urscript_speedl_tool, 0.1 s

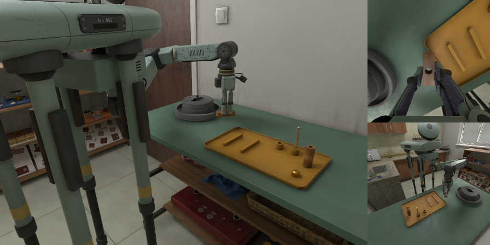R 169 360 995, 0 100 0, 11 0 -99, 25. Base. Camera 474, -1 39 92, 100 4 0

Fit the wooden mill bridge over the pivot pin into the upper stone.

speedl(in_tool([-0.059, -0.232, -0.045, -0.03, 0.02, -0.53]), a=5)
rq_move(225)
set_base([0.000, 0.000, 0.00])
